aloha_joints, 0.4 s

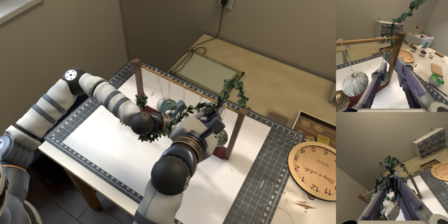R joints 131 7 106 56 96 44 35, 595 114 472, 61 75 -26, 58 -65 -49, 6. L joints 130 45 72 101 -143 -55 -87, 642 217 255, 94 3 -35, 10 -98 19, 26. Torso joints 404. Camera 408 -258 975, 13 61 -79, 98 -20 0
[2.264, 0.783, 1.252, 1.759, -2.503, -0.966, -1.517, 0.22, 2.293, 0.130, 1.849, 0.970, 1.669, 0.765, 0.617, 0.05, 0.404]

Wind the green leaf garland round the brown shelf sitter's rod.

[2.264, 0.784, 1.252, 1.758, -2.503, -0.965, -1.517, 0.22, 2.285, 0.061, 1.868, 0.839, 1.695, 0.764, 0.529, 0.00, 0.404]
